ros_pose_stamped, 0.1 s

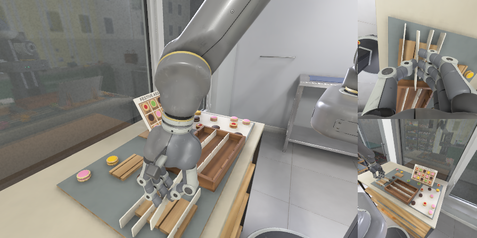R 357 478 94, 13 6 -99, 92 36 14, 0, tips 0 -12 175, 30 9 178, 0 9 177, -30 9 178. Base. Camera 123 677 414, 64 -65 -41, -72 -69 -1
pose: {position: {x: 0.3567, y: 0.4782, z: 0.0936}, orientation: {x: 0.564, y: 0.823, z: 0.063, w: 0.036}}
gripper: {position: 0.0000}
thumb: {thumb_x: 0.0000, thumb_y: -0.0116, thumb_z: 0.1750}
index: {index_x: 0.0303, index_y: 0.0090, index_z: 0.1779}
middle: {middle_x: 0.0000, middle_y: 0.0090, middle_z: 0.1775}
ring: {ring_x: -0.0303, ring_y: 0.0087, ring_z: 0.1777}
base: {forward: 0.0000, left: 0.0000, turn_left: 0.000}

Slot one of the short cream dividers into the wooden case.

pose: {position: {x: 0.3611, y: 0.4606, z: 0.1084}, orientation: {x: 0.498, y: 0.864, z: 0.067, w: 0.025}}
thumb: {thumb_x: 0.0000, thumb_y: 0.0085, thumb_z: 0.1649}
index: {index_x: 0.0303, index_y: -0.0014, index_z: 0.1736}
middle: {middle_x: 0.0000, middle_y: -0.0001, middle_z: 0.1740}
ring: {ring_x: -0.0303, ring_y: -0.0024, ring_z: 0.1731}
base: {forward: 0.0001, left: 0.0000, turn_left: 0.000}
